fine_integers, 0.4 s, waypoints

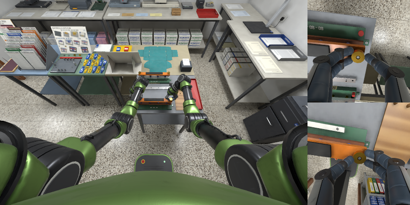R 623 -149 124, 0 0 -100, 26 -97 0, 21, tips 0 -18 146, 12 20 147, -12 18 146. L 625 155 123, 0 -1 -100, -1 100 -1, 22, tips 0 21 146, 12 -19 146, -12 -19 146. Base. Camera 103 1 961, 50 0 -87, 1 -100 0
62294,-14898,12438,31103,4118,-31,2054,0,-1846,14619,1151,2025,14688,-1152,1812,14637,62457,15499,12329,233,-31378,92,2246,0,2065,14581,1151,-1880,14631,-1152,-1903,14637,0,0,0

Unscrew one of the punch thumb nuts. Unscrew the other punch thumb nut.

62299,-14950,12409,31104,4118,-32,1812,0,-1654,14405,1151,1882,14604,-1152,1265,14639,62452,15443,12327,230,-31379,91,1802,0,1559,14315,1151,-1072,14499,-1152,-1394,14509,7,16,2
